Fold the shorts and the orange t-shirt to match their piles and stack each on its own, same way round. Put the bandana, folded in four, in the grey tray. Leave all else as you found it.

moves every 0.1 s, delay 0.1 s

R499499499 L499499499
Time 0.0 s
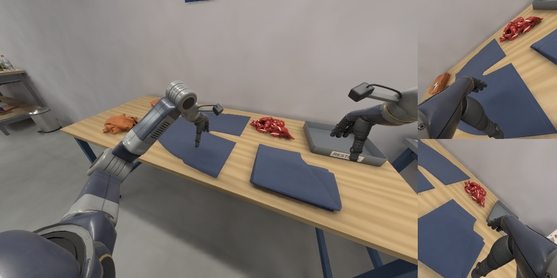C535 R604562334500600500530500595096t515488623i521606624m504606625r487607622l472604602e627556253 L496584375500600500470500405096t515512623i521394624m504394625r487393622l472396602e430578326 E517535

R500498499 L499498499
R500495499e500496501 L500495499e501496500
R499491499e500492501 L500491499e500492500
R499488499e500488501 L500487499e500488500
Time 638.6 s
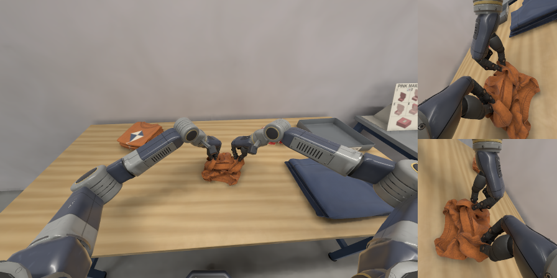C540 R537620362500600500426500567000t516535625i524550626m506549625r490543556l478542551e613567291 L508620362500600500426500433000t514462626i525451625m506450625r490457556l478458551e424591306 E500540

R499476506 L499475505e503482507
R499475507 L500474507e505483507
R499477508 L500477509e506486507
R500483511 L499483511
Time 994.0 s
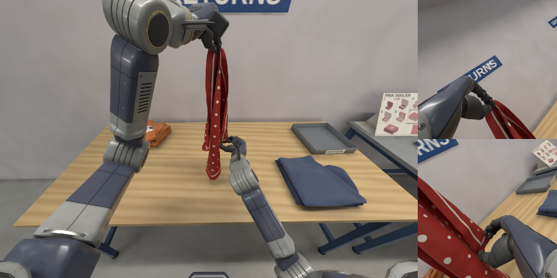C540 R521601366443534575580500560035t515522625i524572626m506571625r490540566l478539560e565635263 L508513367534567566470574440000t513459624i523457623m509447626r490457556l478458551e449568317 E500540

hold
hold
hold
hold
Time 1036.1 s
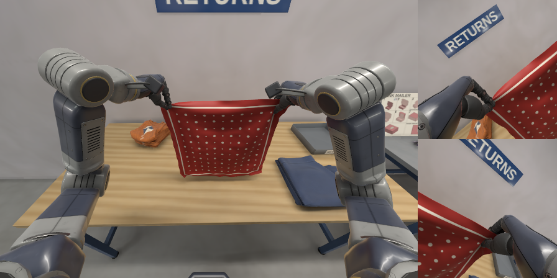C540 R559555354501590544512456589000t517546625i526552626m506546625r490543556l478541551e601583299 L470551355516590542482544412000t513458624i523457623m509446627r490457556l478458551e420584307 E500540

hold
hold
hold
hold
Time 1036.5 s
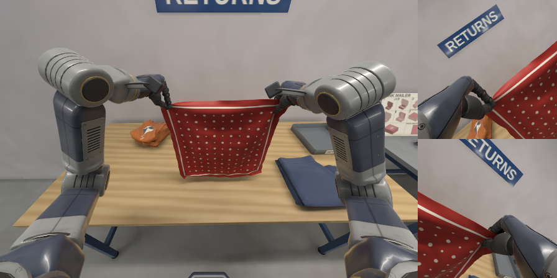C540 R559555354501590544512456589000t517546625i526552626m506546625r490543556l478541551e601583299 L470551355516590542482544412000t513458624i523457623m509446627r490457556l478458551e420584307 E500540

hold
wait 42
R500502503 L500502503
R500504508 L500504507
R501507513 L500507512
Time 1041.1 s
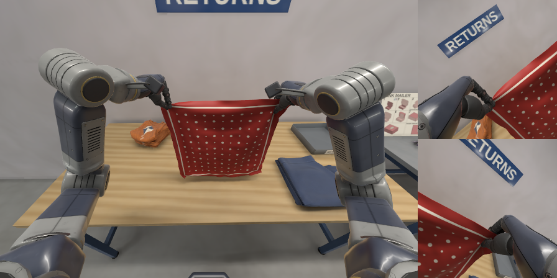C540 R559555355501590544512456589000t517546625i526552626m506546625r490543556l478541551e601583299 L470551355516590542482544412000t513458624i523457623m509446627r490457556l478458551e420585307 E500540

R501509516 L499509516
R500509518 L500510518
R500509518e500506498 L500509518
R501510517 L500509517
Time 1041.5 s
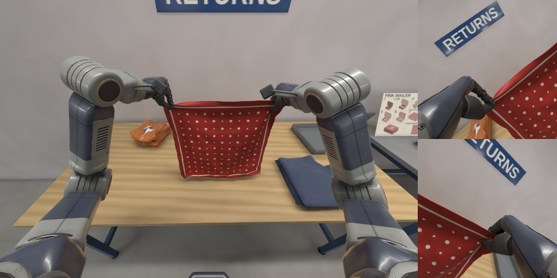C540 R559559362501590544512456589000t517546625i526552626m506546625r490543556l478541551e600586299 L470555362516590541482544412000t513458624i523457623m509446627r490457556l478458551e420588306 E500540

R501510517 L500510516
R500510517 L499511517
R500510517501499500500 L499511518
R500510518 L500510517
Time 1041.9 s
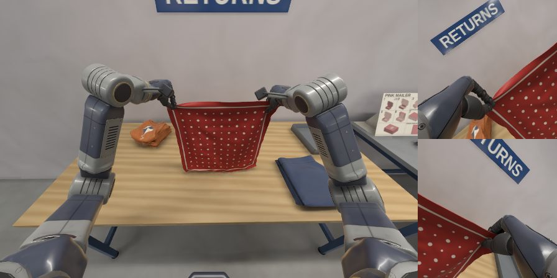C540 R560564370501590544512456589000t517546625i526552626m506546625r490543556l478541551e600589298 L470560370516590541482544412000t513458624i523457623m509446627r490457556l478458551e421591305 E500540

R500511518500499501500 L500510517
R500511517 L499511517
R500511516500498500500 L500511517
R500511516 L500511517
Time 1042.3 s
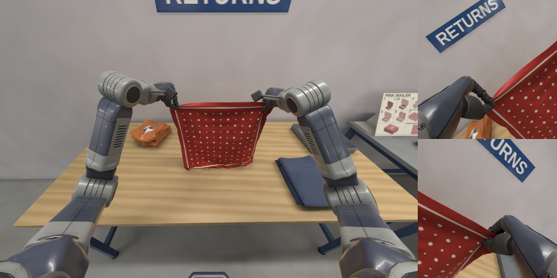C540 R560569379500590544511457589000t517546625i526552626m506546625r490543556l478541551e598591298 L470565379516590541482544412000t513458624i523457623m509446627r490457556l478458551e423594304 E500540

R500511517501499500500 L500511517
R500510517502499500500 L499511517501500500500
R500511516e499503500 L499511517e500502499
R500511516501499500500 L500511517
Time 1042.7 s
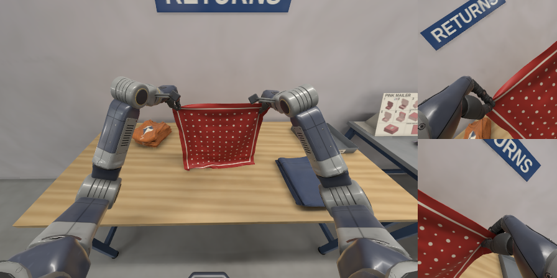C540 R560574387499590544509456589000t517546625i526552626m506546625r490543556l478541551e596594298 L470570387516590542481544412000t513458624i523457623m509446627r490457556l478458551e424595304 E500540

R500510516501498500500 L500510517502500500500t505478491m496514493
R500511515501498500500 L500511517t504480492m496513494
R500512515502499500500 L500512517501500499500m497513493
R500511515502499500500 L500512516501500499500
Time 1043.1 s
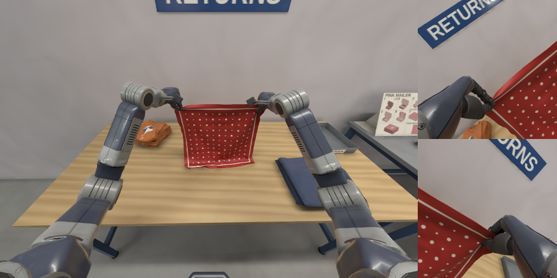C540 R560579394498589545507455589000t517546625i526552626m506546625r490543556l478541551e595595298 L470575395516589543481545413000t512457624i523457623m507446627r490457556l478458551e425596304 E500540

R500511515 L499512515
R500513514501498500500 L499512515502500500500
R499514513502498500500 L500513515
R500514513502498500500 L500514514502500500500
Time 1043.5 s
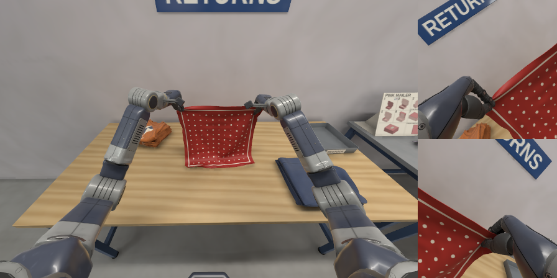C540 R560585401498589546505454589000t517546625i526552626m506546625r490543556l478541551e593596298 L470580403517588544481547414000t513457624i523457623m508446627r490457556l478458551e427597304 E500540

R500514512502498500500 L500514513
R500515512502498500500 L500515513502499499500
R500516511502498500500 L500516512503499499500
R499516511502498500500 L500517512
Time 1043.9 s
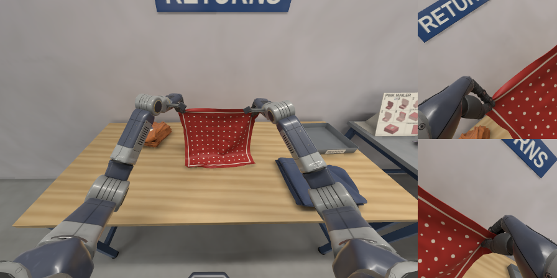C540 R560591408496587549503452587000t517546625i526552626m506546625r490543556l478541551e591599298 L470587409517587546482548414000t513457624i523457623m508446627r490457556l478458551e429598304 E500540

R499516510503498500500e498503499 L500516511502500500500
R500514508 L500513508
R501510505 L500510505502500499500
L500505502
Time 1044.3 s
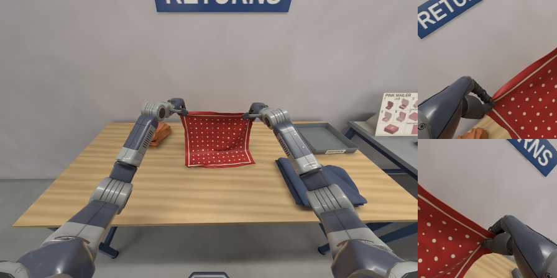C540 R560599413495586551501449586000t517546625i526552626m506546625r490543556l478541551e590600297 L470594415517586548482551416000t513457624i523457623m508446627r490457556l478458551e431600304 E500540

R500500499
hold
hold
hold
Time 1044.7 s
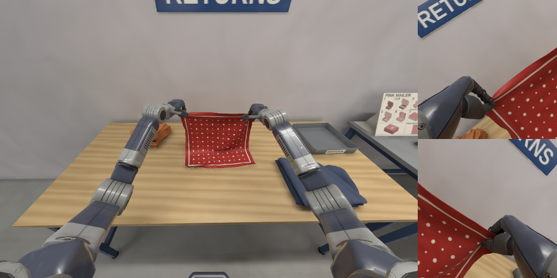C540 R560600413495586551501449586000t517546625i526552626m506546625r490543556l478541551e590601298 L470596416518585549483552416000t513457624i523457623m508446627r490457556l478458551e431601303 E500540

hold
hold
hold
hold
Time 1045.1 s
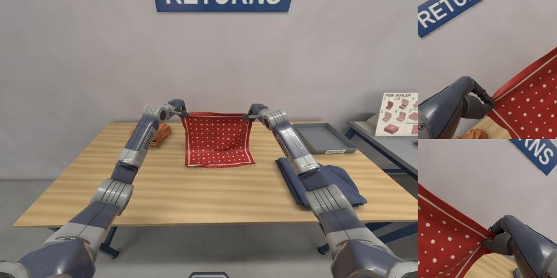C540 R560600413495586551501449586000t517546625i526552626m506546625r490543556l478541551e590601298 L470596416518585549483552416000t513457624i523457623m508446627r490457556l478458551e431601303 E500540

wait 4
R500499497 L500499497 B501500500
R501499494 L501499495 B503500501
R503499492 L503499494500501500500 B506500502
R504500491 L504500493 B508500503
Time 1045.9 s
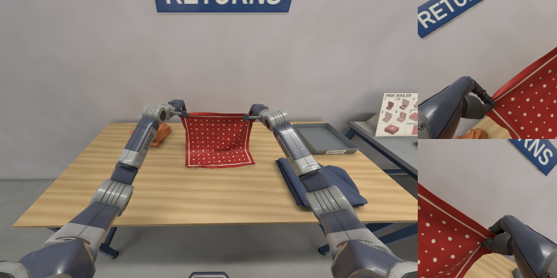C540 R560600412495586551501449586000t517546625i526552626m506546625r490543556l478541551e590601297 L471596415518585549482552416000t513457624i523457623m508446627r490457556l478458551e431602303 E500540

R504500489 L504500491 B510500504
R505500486500501500500 L505500488500501500500 B511500505
R506499483 L506499486 B513500505
R507499482500501500500 L507499486500501500500 B514500505
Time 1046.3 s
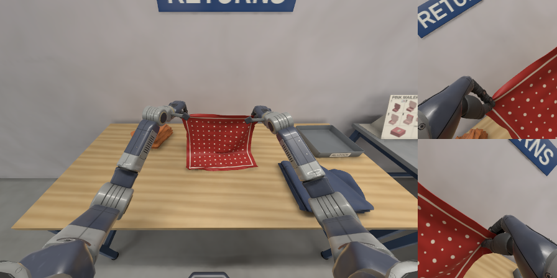C540 R562600407496586551502449586000t517546625i526552626m506546625r490543556l478541551e592604293 L473596410519585549481552417000t513457624i523457623m508446627r490457556l478458551e431604301 E500540

R507499482500501500500 L507499486e497503496 B515500506
R507500482500501500500 L507500485500502500500 B515500506
R506499481500501500500 L507499484 B516500506
R506499481500501500500 L507499484 B516500506
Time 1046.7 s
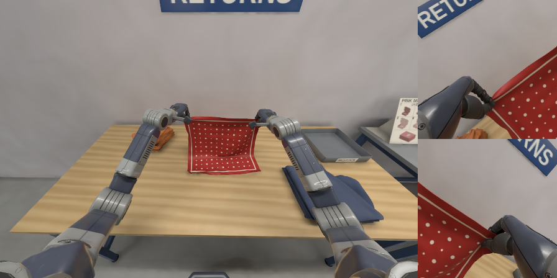C540 R566600400497586552503448586000t517546625i526552626m506546625r490543556l478541551e594608287 L476596404520585549480552417000t513457624i523457623m508446627r490457556l478458551e430607298 E500540

R507499482500501500500 L507499485500501500500 B515500506
R506499483500501500500e505505490 L506500486 B514500505
R505499484500501500500e505504491 L505499487500501501500 B512500505
R504499486 L505499489 B511500505
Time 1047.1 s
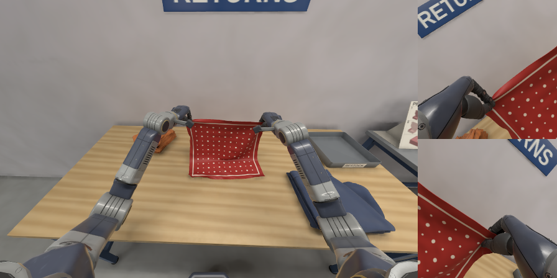C540 R568600392497585552505448585000t517546625i526552626m506546625r490543556l478541551e596612282 L479596399520585549479552417000t513457624i523457623m508446627r490457556l478458551e430610296 E500540

R504499488 L504499490499501500500 B509500504
R503499490500501500500 L503499492 B508500503
R502499493 L502499494500501500500 B505500502
R501499495 L501499496 B503500501
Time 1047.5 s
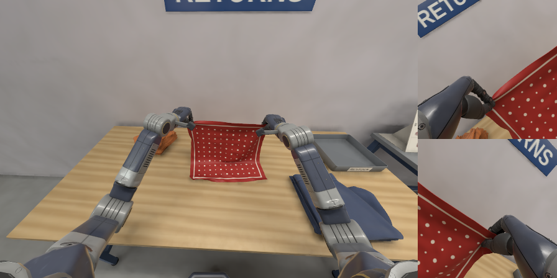C540 R570600388498585552506448585000t517546625i526552626m506546625r490543556l478541551e596614279 L481596395520586548477551417000t513457624i523457623m508446627r490457556l478458551e430611295 E500540

hold
hold
hold
hold
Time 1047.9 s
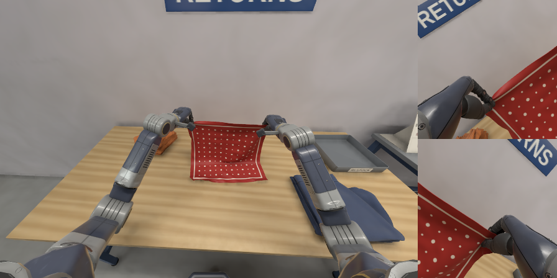C540 R570600387498585552506448585000t517546625i526552626m506546625r490543556l478541551e596615279 L481596395520586548477551417000t513457624i523457623m508446627r490457556l478458551e430611296 E500540

hold
hold
hold
hold
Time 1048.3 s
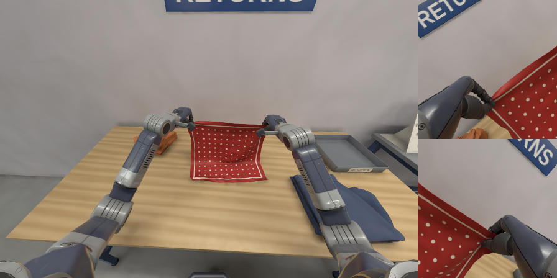C540 R570600387498585552506448585000t517546625i526552626m506546625r490543556l478541551e596614279 L481596395520586548477551417000t513457624i523457623m508446627r490457556l478458551e430611295 E500540

hold
hold
hold
hold
hold
